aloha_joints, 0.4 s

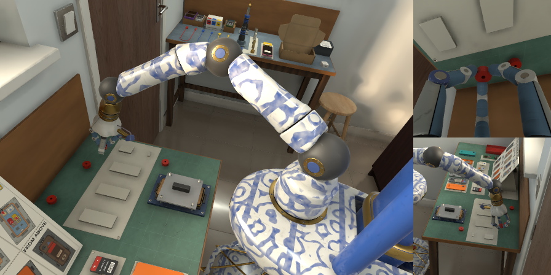R joints 22 64 39 71 -49 45 -29, 705 -7 56, 26 1 -97, 55 82 16, 21, tips 0 -17 146, 17 10 146, -16 9 146. Torso joints 543. Base. Camera 213 526 737, 18 -72 -66, -93 -35 13
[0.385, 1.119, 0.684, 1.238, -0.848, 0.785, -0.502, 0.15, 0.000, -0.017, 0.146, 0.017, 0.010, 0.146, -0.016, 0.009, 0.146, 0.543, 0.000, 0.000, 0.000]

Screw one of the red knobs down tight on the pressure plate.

[0.537, 0.817, 0.647, 1.848, -1.155, 0.399, -0.700, 0.04, 0.000, -0.009, 0.142, 0.007, 0.005, 0.141, -0.006, 0.003, 0.141, 0.542, 0.000, 0.000, 0.000]
